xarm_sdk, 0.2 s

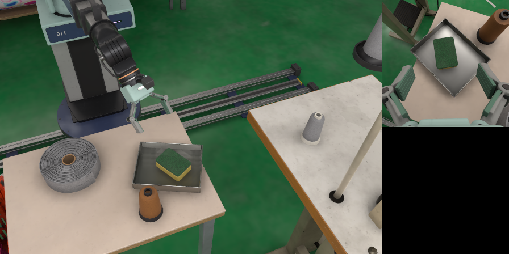R 749 119 157, 61 26 -75, 38 -92 0, 96. Camera 1440 -46 941, -61 24 -75, 36 93 0
arm.set_servo_cartesian([748.5, 119.5, 157.4, -179.7, -41.5, 22.3])
arm.set_gripper_position(850)

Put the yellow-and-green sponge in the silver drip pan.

finish()
